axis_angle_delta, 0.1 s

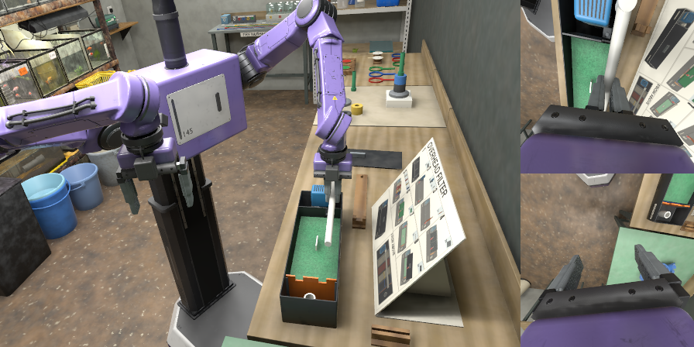R 400 -311 379, 0 0 -100, 64 76 0, 94. L 491 120 180, 0 0 -100, 85 53 0, 14. Base. Camera 975 -567 791, -63 57 -53, 71 70 -10

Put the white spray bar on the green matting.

right position: 0.0 0.0 0.0; rotation: 0.95 0.32 0.03 0.1
left position: 0.9 -3.4 -3.2; rotation: -0.28 -0.76 0.58 0.9; gripper: 0.1
base: 0.0 0.0 0.0
